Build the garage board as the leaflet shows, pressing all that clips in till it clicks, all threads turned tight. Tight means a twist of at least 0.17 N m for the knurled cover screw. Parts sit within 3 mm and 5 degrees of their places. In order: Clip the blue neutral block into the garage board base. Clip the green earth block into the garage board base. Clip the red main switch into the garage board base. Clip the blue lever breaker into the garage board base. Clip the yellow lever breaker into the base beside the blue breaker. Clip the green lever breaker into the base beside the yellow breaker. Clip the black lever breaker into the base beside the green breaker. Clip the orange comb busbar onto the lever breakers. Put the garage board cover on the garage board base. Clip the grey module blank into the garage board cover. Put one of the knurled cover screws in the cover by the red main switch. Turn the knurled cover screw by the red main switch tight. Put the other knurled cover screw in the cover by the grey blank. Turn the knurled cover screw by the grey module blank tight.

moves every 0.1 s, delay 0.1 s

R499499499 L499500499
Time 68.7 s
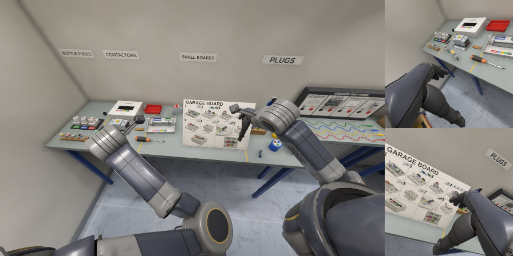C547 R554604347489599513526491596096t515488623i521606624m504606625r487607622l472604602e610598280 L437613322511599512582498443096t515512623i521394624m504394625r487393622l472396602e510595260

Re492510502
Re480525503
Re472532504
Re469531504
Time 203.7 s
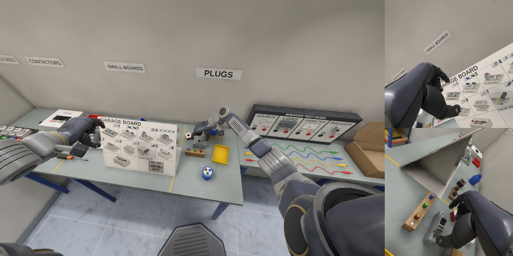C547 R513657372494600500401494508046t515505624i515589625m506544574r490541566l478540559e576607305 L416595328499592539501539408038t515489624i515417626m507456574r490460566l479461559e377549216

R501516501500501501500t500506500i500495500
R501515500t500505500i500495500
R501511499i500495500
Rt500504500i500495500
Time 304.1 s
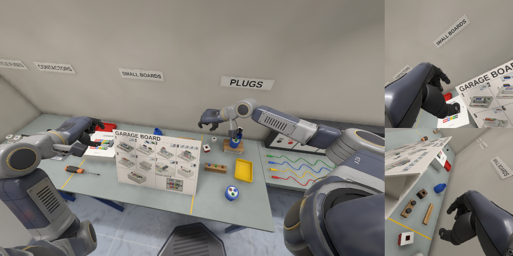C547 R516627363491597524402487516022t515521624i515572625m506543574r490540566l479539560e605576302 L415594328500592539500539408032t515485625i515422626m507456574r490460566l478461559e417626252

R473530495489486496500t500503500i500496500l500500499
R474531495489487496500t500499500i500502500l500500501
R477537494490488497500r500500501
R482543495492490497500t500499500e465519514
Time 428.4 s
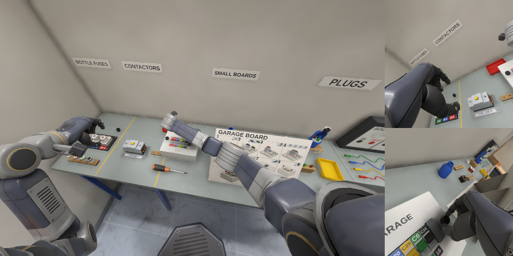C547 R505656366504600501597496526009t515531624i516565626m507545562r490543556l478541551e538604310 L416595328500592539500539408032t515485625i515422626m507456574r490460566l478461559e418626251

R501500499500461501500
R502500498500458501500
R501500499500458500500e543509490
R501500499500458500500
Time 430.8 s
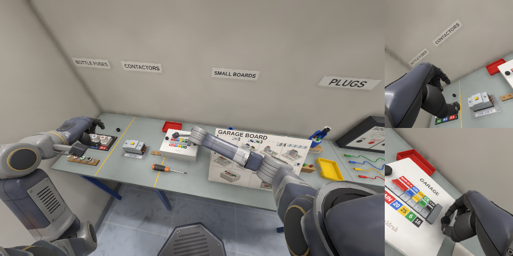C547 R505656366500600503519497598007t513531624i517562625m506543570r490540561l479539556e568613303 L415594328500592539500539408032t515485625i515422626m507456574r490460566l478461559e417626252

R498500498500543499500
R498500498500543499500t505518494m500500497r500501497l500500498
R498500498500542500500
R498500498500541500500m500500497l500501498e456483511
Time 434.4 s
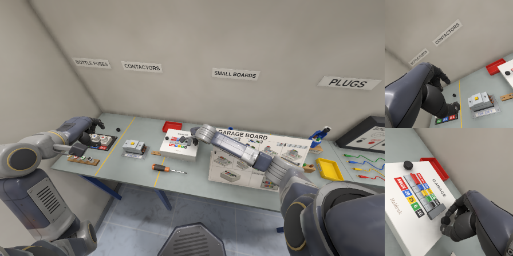C547 R505656366499600503475497597008t515530624i516562625m506543573r490540565l479539559e581610299 L416594328500592539500539408032t515485625i515422626m507456574r490460566l478461559e417626252

R500500498500538500500t502514496i502489497m500500497r500500497l501501497
R500500498500542499500t501508498i501493498m500500497r500500497e460501513
R499500499500543499500t502509498i501492498m500500497
R499500499501543499500t502511497i501489497m500500497r500500497l500500498
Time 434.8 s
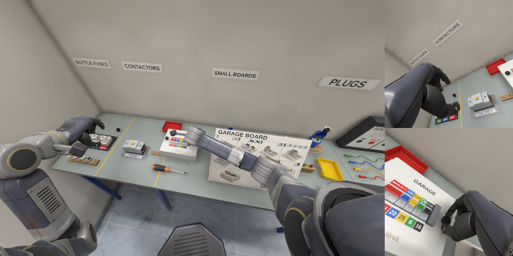C547 R505657366501600503535497594007t514531624i516563625m506544569r490540561l479540555e563612304 L416595328500592539500539408032t515485625i515422626m507456574r490460566l478461559e418627251

R499500498501542500500t503513496i502487496m500500497l500500498e456490514
R499500498500542500500t503515495i502485495m500500497r500501497l500500498
R500499498499542500500t503516495i502483494m500500497l500501498
R500499498500537500500t503518494i503481493
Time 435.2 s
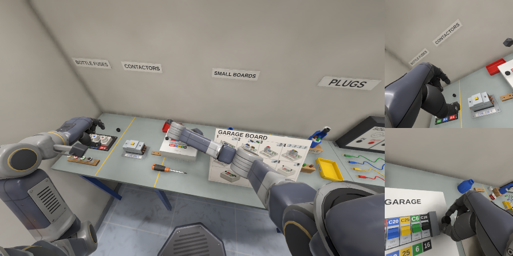C547 R505657366503600502579496561006t514532624i516563625m506544566r490540558l479540553e549609308 L416595328500592539500539408032t515485624i515422626m507456574r490460566l478461559e418627251

R500499498500530500500m500501498r500501499l500501498
R500499498500517500500
R500499498500506501500m500501499r499501499
hold
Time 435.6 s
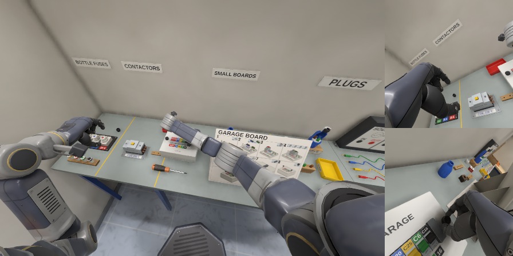C547 R505657366504600501598496521006t513532624i516563625m506545563r490542557l478542551e536604310 L416595328500592539500539408032t515485625i515422626m507456574r490460566l478461559e418627251

hold
R502499498t504513496i502486495r500501499
R502499498500498500500t501505499i500495499r501500500
R502498497500491500500t500499500i500501500
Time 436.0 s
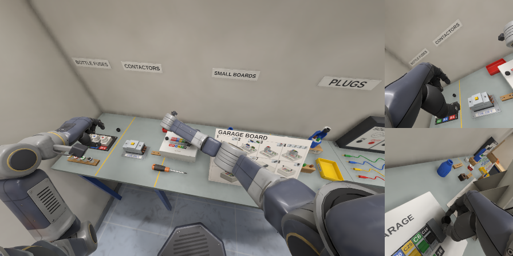C547 R505657366503600501598497520007t513532624i516563625m506545563r490542556l478542551e536604310 L416595328500592539500539408032t515485625i515422626m507456574r490460566l478461559e418627251

R501498497500482500500t499498500i500503500
R501499498500471500500r499500500e529511497
R501500499500462500500
R502500499500458500500
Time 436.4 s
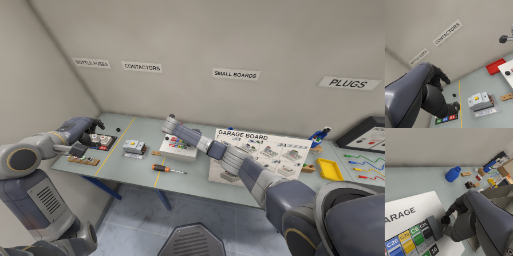C547 R505656365503600502585496552011t513530624i516566625m506545563r490542556l478542551e548609308 L416595328500592539500539408032t515485624i515422626m507456574r490460566l478461559e418626251

R502500499500457500500i500499500e544511489
R501500499500457501500
R501500499500457501500
R501499499500458500500e541501487
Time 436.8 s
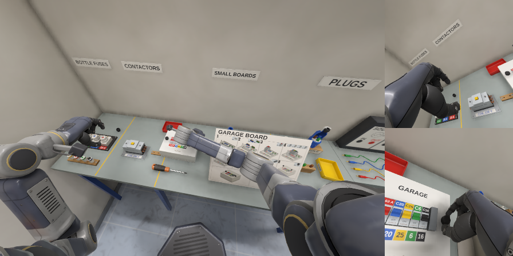C547 R505656365502600503544497590011t513530624i516565625m506545563r490542556l478542551e563613304 L416594328500592539500539408032t515485625i515422626m507456574r490460566l478461559e417626252

R501499499500459500500
R501499499500463501500e532492492
R501499500500470501500i500499500
R500499500500482500500
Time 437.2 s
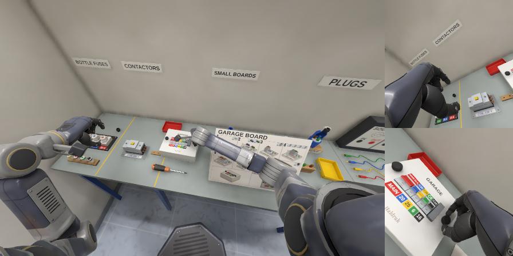C547 R505656365499600503485497599011t513530624i516565625m506545563r490542556l478542551e578612299 L416594328500592539500539408032t515485625i515422626m507456574r490460566l478461559e417626252

hold
hold
hold
R501500500t502499500i499497500m500499512r500498510l501497509
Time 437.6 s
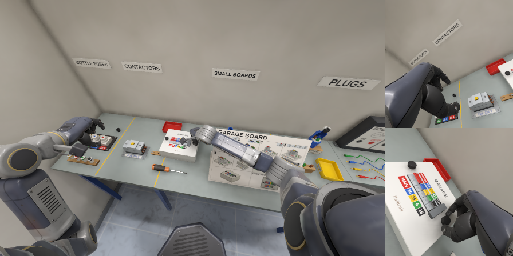C547 R504657365499600503469497595011t513529624i516565625m506545563r490542556l478542551e582610299 L416595328500592539500539408032t515485625i515422626m507456574r490460566l478461559e418627251

hold
R501500500i500496500
R501499500500502500500t501503500
R501499499500509500500t502510498i502491497m500500498r500501498l500501499
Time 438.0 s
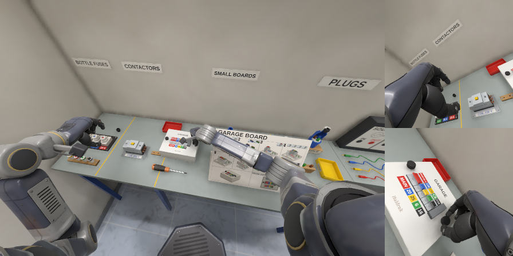C547 R505657366499600503470497595010t514528624i515563626m507544574r490540566l479539559e582610299 L416595328500592539500539408032t515485625i515422626m507456574r490460566l478461559e418627251

R500500498500518500500t502518495i502485494m500500497r500500497l501500497
R499500498500529500500t502520494i503482493m500500497l501500497e476507506
R499500498501538500500m500500497r500500497l501500497
R499500499501542500500m500500497r500500497
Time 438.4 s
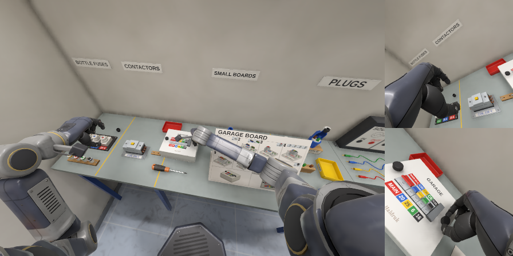C547 R505657366500600503495497600007t514530624i516561625m507544572r490540563l479539557e576612300 L415595328500592539500539408032t515485624i515422626m507456574r490460566l478461559e417626251

R499500499500543499500t504518494m500500497l500500498e457496516
R499500499500543499500t506518494m500500497r500500497l500500498
R499500499500543500500
R499499499500543500500m500500497r500501497l500501498
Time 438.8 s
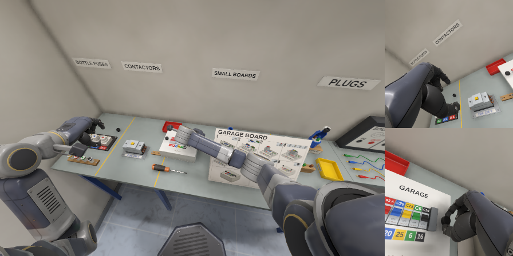C547 R505657366502600503556497583007t512531624i517561625m507544568r490540560l479539554e558612305 L416595328500592539500539408032t515485624i515422626m507456574r490460566l478461559e417626252

R499499500500542499500e455482512
R499499500500538499500m500500497r500501498l500501498
R499499500500531500500
R499499499500518501500
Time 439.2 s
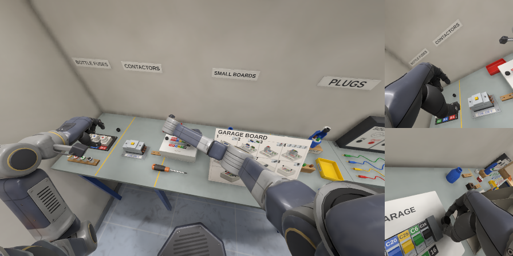C547 R505657366504600501593496535007t513531624i516562625m507544565r490541558l479540552e540606309 L416595328500592539500539408032t515485624i515422626m507456574r490460566l478461559e418626252

Rt507518495m500501498r500501499l500501499
hold
hold
R500499499t504513496i501486495r500501500
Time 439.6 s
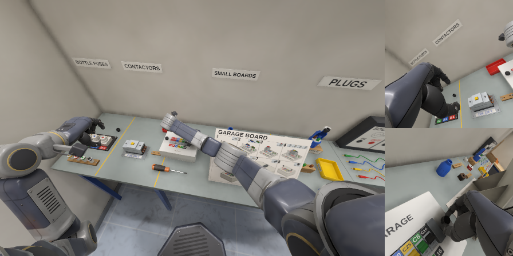C547 R505657365504600500598496520007t514531624i516562625m507545563r490542556l478541551e536604310 L416595328500592539500539408032t515485625i515422626m507456574r490460566l478461559e417626251

R501499499500498500500t501504499i500495499r499500500
R501499498500491500500t499499500i500501500m500500501r500499500
R501499498500481500500t500498500i501502500r500499500
R501499498500470500500t499497500i501501500e530512496
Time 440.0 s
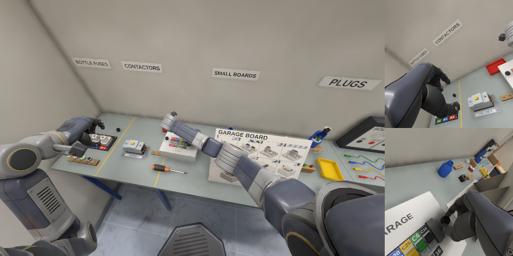C547 R505657365504600501597496525008t515531624i516564626m507545562r490542556l478541551e538605309 L416595328500592539500539408032t515485625i515422626m507456574r490460566l478461559e418626251

R501499498500462500500
R501500499500458501500
R501500499500457501500
R501500499500458500500i500499499e543507488
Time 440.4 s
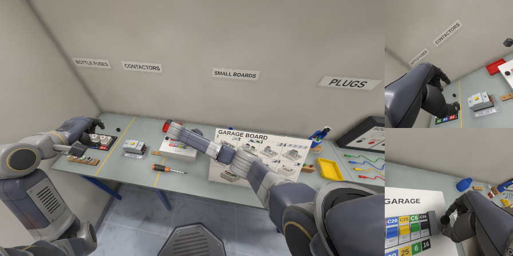C547 R505657365503600502570497571012t514528624i517566626m507545563r490541556l478541551e553611306 L416594328500592539500539408032t515485624i515422626m507456574r490460566l478461559e417626252

R500500499500458500500
R500500499500457500500e541501487
R501499499500458501500
R501499499500463501500
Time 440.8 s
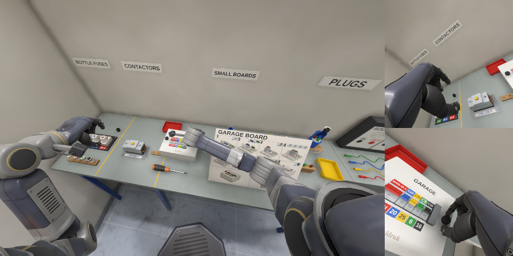C547 R505657365501600503505497600012t514528624i516566625m507545563r490541556l478541551e575613299 L416594328500592539500539408032t515485625i515422626m507456574r490460566l478461559e417626252

R501499500500470501500i500498500e524490497
R500499500500483500500
R501499500500494500500i500498500
hold
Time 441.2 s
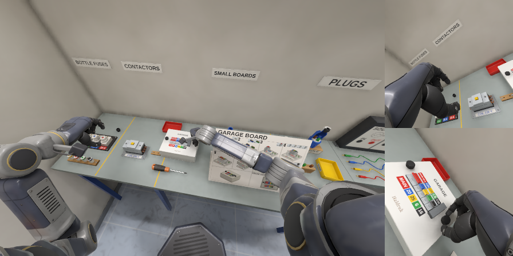C547 R504657365499600503470497595012t514528624i516565625m507545563r490541556l478541551e581611298 L415595328500592539500539408032t515485625i515422626m507456574r490460566l478461559e417626251

hold
Rt501503501i499501500m499498511r500499510l501498509
R500500500t501504500
R500500501500501500500t501504500i499501500
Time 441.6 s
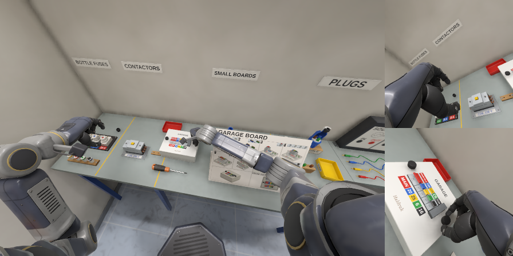C547 R505656365499600503469496595011t514529624i516565625m507544565r490540558l478540552e582611298 L416595328500592539500539408032t515485625i515422626m507456574r490460566l478461559e417626251

R501499501500503500500t501502500i500499500m500501503
R501499500501509500500t501507498i500494498m500501500r500500499l500500499
R500500499501518500500t501514496i501487497m500500497r500500497l500500497
R499500499500529500500t502521493i503482494
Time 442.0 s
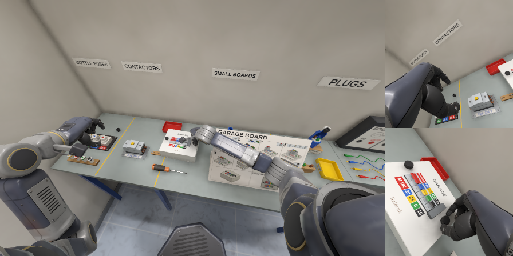C547 R505657366499600503475496597009t515530625i516565625m506543574r490540566l479539559e580611298 L415595328500592539500539408032t515485625i515422626m507456574r490460566l478461559e417626252

R499500499500538500500m500500497r500500497l501500497e466504511
R499500499500542499500t504521493m500500497r500500497
R498500499500543499500m500500497l501501498
R498500499500543500500m500500497r500500497l500501498e455493516
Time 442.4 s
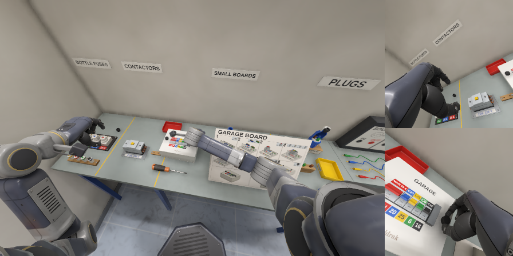C547 R505657366501600503526497596006t513531624i517562625m506543570r490540562l479539556e567614302 L415595328500592539500539408032t515485625i515422626m507456574r490460566l478461559e417626252

R499500499501543500500t506520493m500500497l500500498
R499499500500543499500m500500497r500501497l500500498
R499499500500543499500
R499499500500538500500t507520493m500501497r500501498l500501498
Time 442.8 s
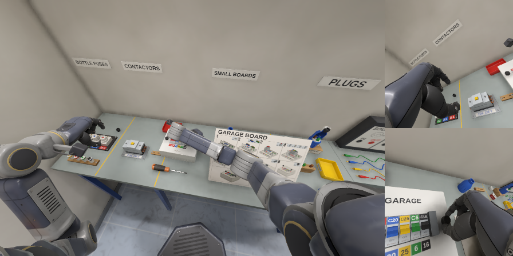C547 R504657366503600502579497561006t512532624i517562625m506543566r490540559l479540553e548610307 L416594328500592539500539408032t515485625i515422626m507456574r490460566l478461559e417626252

R500499499500531500500
R500499498500518500500t507519494i502483494r499501499l500501499
hold
hold
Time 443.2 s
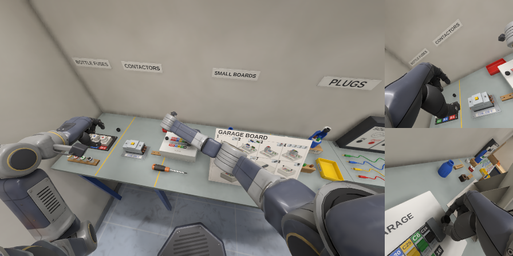C547 R505657366504600500598496521006t514533624i517563625m506544563r490541557l479541551e536605309 L416595328500592539500539408032t515485625i515422626m507456574r490460566l478461559e418626252

Rt505518494i501482494m500501500r500501499l500501500
Rt504514496i501486496
R501499499t501505499i500495499m501500500
R502498499500499500500t500499500i501501500m500499500r500499500l500499500
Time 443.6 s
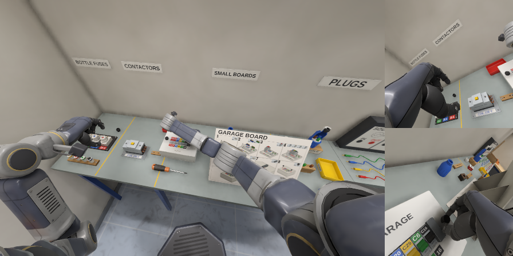C547 R504657365504600500598496521006t515533624i516564625m506545563r490542556l478542551e535604309 L416595328500592539500539408032t515485624i515422626m507456574r490460566l478461559e417626251

R502498499500492500500t500498500i501502500e510502501
R502499499500482500500
R501499498500470501500
R501499498500462501500i500499500
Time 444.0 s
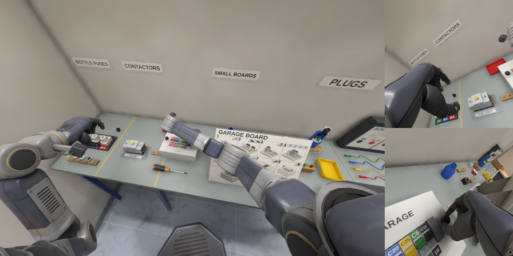C547 R505657365504600501594496534009t515531624i517566625m506544563r490541556l478541551e540606309 L416595328500592539500539408032t515485625i515422626m507456574r490460566l478461559e418626251

R502499498500458500500i500497500e542513491
R501500499500457500500
R501500499500458501500
R501500499500458501500i500497499e542505486
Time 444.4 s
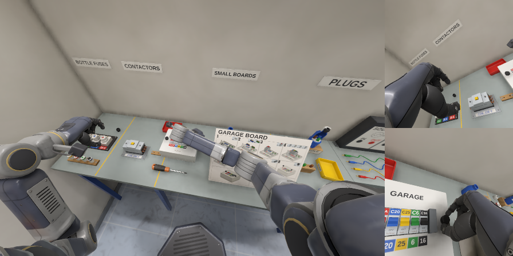C547 R505657365502600503551497586009t515530624i517565625m506544563r490541556l478541551e562614303 L416594328500592539500539408032t515485625i515422626m507456574r490460566l478461559e417626252

R501500499500457500500
R500500498500458500500
R500499499500463501500i501497499e531494492
R500499499500470501500i501496499
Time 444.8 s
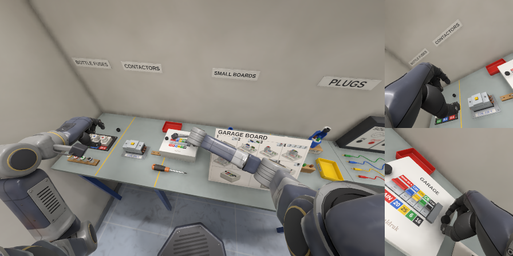C547 R505657365501600503498497600009t515530624i516565625m506544563r490541556l478541551e574614299 L416595328500592539500539408032t515485625i515422626m507456574r490460566l478461559e417626251

R500499499500482501500
Ri501495499
hold
Ri500495499
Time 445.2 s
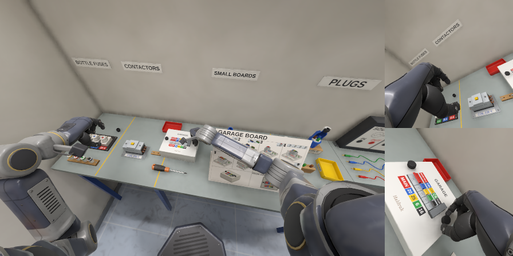C547 R504657365498600503469496595009t515530624i517565625m506544563r490541556l478541551e581612297 L415595328500592539500539408032t515485625i515422626m507456574r490460566l478461559e417627251

Rt500503499i498498499m500499511r500499510l501498508
R500499500t501510497i499493498m500499509r500499508l501498507
Rt502517495i501486496m500500504r500501503l501500503
R501499501t502519494i502483494m500500497r500500497l501501498
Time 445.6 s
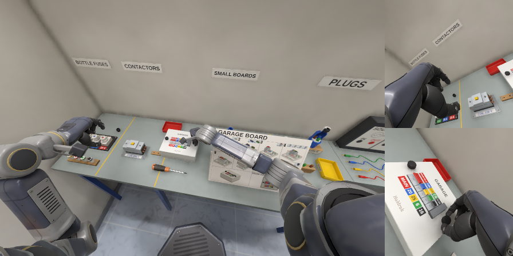C547 R504657365498600503469497595007t515531624i516564625m506543571r490540564l479539558e581612298 L416595328500592539500539408032t515485625i515422626m507456574r490460566l478461559e418627251

R501499501501502500500r500500497
R501499501501510500500t502519494m500500497r500500497l500501498
R501499500500519500500i503484495m500500497l500500498
R500500499500529499500m500500497r500501497l500500498e476504508
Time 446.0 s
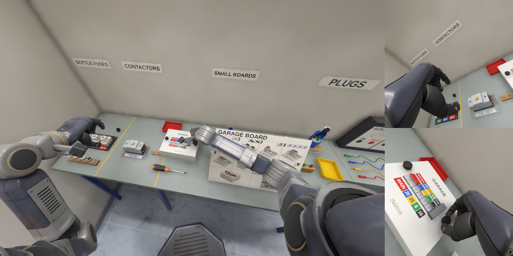C547 R504657366498600503479496598006t515532624i515563624m506543567r490541560l479540554e580612298 L416595328500592539500539408032t515485625i515422626m507456574r490460566l478461559e417627252

R500500499500538499500m500500497l500501498
R500500499500542500500
R500500499500543500500t502519494m500501499r500501498l500501498e458496515
R500500499500543499500
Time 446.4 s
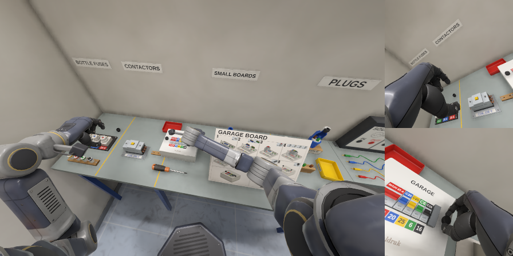C547 R504657366501600503542497591006t514532624i516563625m506543564r490542557l478541552e562614303 L416595328500592539500539408032t515485625i515422626m507456574r490460566l478461559e418627252

R500500499500543499500t502515495i502486495m500502499
R500500499500542499500t501509497i500492497r499501499
R500500499500541500500t502507498i500494498
R501499498500537500500e464482510
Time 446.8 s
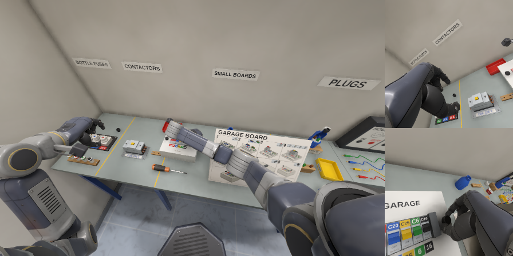C547 R504657366503600501584497554007t514532624i516564625m506545563r490542556l478541551e548610307 L416595328500592539500539408032t515485625i515422626m507456574r490460566l478461559e418627251

R502499498500530500500i501492498
R501499498500518500500t501508498i501490497
Rt503510498i501488497
Rt505512497i502486496
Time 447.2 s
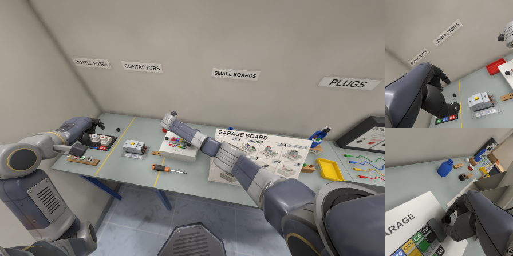C547 R504657365504600500598496520007t511533623i516564625m506545563r490543556l478541551e536604309 L416595328500592539500539408032t515485625i515422626m507456574r490460566l478461559e418626251

Rt506515495i502485495
Rt504512496i501488496
R502499498t501504499i500496499
R503499497500499500500t500499500i500501500
R503498496500491500500t500498500i500502500
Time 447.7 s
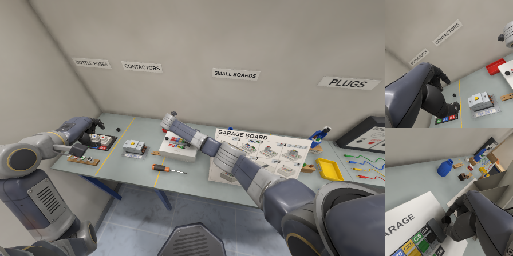C547 R504657365503600500598497520007t512532624i516563625m506545563r490543556l478541551e535604309 L416595328500592539500539408032t515485624i515422626m507456574r490460566l478461559e418626251

R502499497500482500500t499499500
R501499498500471500500
R501499498500462500500e537514493
R501500498500458501500
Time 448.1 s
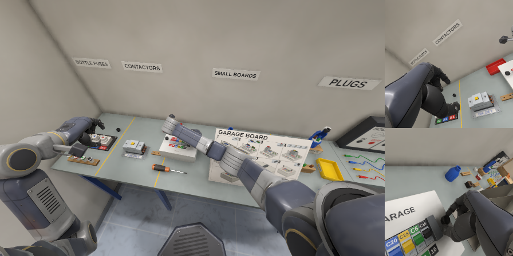C547 R505657365504600501585496552010t512530624i516566625m506545563r490543556l478541551e548610307 L416595328500592539500539408032t515485624i515422626m507456574r490460566l478461559e418626251

R501500499500457501500
R501500499500457501500e543509487
R501500499500457500500
R501500499500458500500e540502486
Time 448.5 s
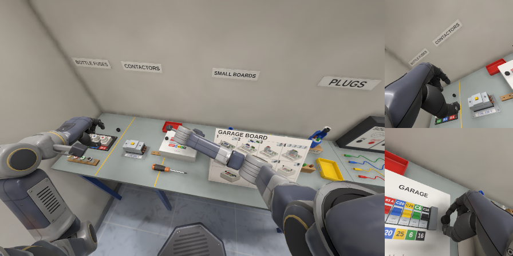C547 R504657365502600503544497590010t512530624i516566625m506545563r490543556l478541551e562614303 L416595328500592539500539408032t515485624i515422626m507456574r490460566l478461559e417626251

R501500499500459501500
R501499499500463501500e532494491
R501499500501470501500
R500499500501482500500
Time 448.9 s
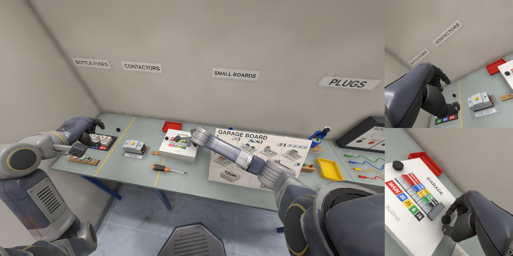C547 R504657365499600503485497599010t512530624i516566625m506545563r490543556l478541551e577614298 L416595328500592539500539408032t515485624i515422626m507456574r490460566l478461559e417627251

R500499500500494500500
hold
hold
R501500500t504499501i499499501m500498512r501498510l501498509
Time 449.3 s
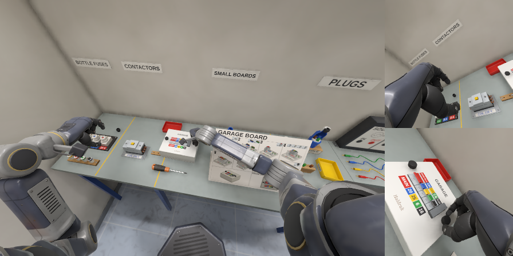C547 R504657365499600504469496595010t511530624i516566625m506545563r490543556l478541551e581612297 L416595328500592539500539408032t515485625i515422626m507456574r490460566l478461559e418627251

Ri499498501
R501499500t503500500i499497500
R500499500500502500500i500494500
R500500500500509500500i500494500
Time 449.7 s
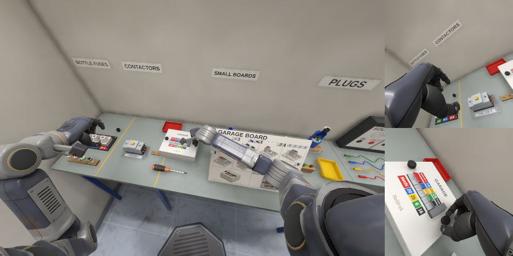C547 R504657365499600503469496595010t515529625i515565626m506543574r491541565l479539559e581612297 L416595328500592539500539408032t515485625i515422626m507456574r490460566l478461559e417627251

R500500499500518500500t500503500i500499500
R500500498500529500500t501511497i501493497m500500498r499500499l500500499e477505507
R500500498500538500500t503518495i503486494m500500497r499500497l500500497
R499500499500542499500t504521493i504481492
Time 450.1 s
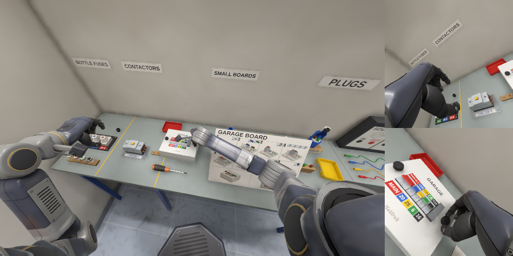C547 R504657365500600503503497600008t514530624i515562625m506543574r490541565l479539559e571615299 L415595328500592539500539408032t515485625i515422626m507456574r490460566l478461559e417626252

R499499499500543499500i503481493m500500497r500500497l501500497e457496516
R499499499501543499500m500500497r500500497l501501498
R499499500501543499500m500500497l501501498
R499499500500543500500m500500497r500500497l500500498e456485514
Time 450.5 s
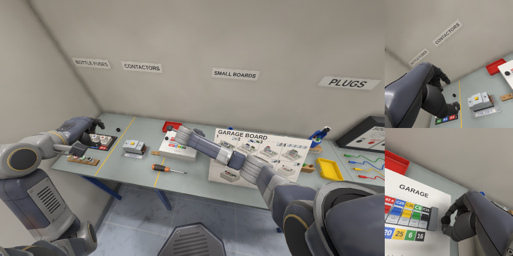C547 R504657365502600503556497583006t513531624i516562625m507543570r490541562l479540556e557613304 L416595328500592539500539408032t515485625i515422626m507456574r490460566l478461559e417626252

R500499500500542500500
R500499500500537500500t506519494m500500497r500501497l500500498
R500498500500530500500
R500498500500518500500m500500497r500501498l500501498
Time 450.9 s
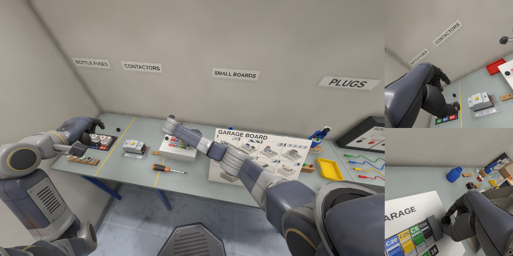C547 R505657365504600501593496535006t513531624i515562625m507543567r490541559l479540554e540607308 L416595328500592539500539408032t515485625i515422626m507456574r490460566l478461559e418626252

hold
hold
R501498499t504515496i502486495m500501499r500501499
R502498498500498501500t502505499i501495499m500501500r500501500
